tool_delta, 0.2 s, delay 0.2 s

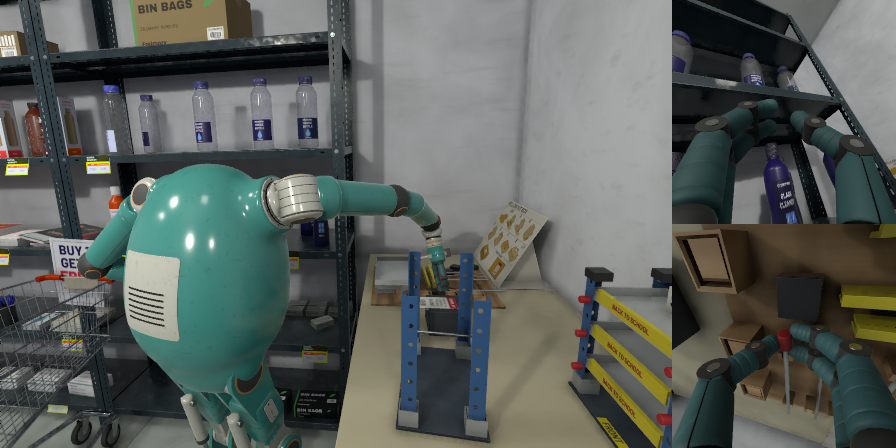R 358 502 1216, 15 94 -30, 11 29 95, 8, tips 0 -12 144, 12 14 146, -12 13 146. L -400 219 1324, 47 -83 31, 82 27 -51, 12, tips 0 15 145, 12 -14 146, -12 -14 147. Base. Camera 539, -1 21 98, 100 3 0

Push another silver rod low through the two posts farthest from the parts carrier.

R497493482500500500492t500512494i500487495m500488496 L500500500500500500501t500500500i500500499m500500500 B500500500
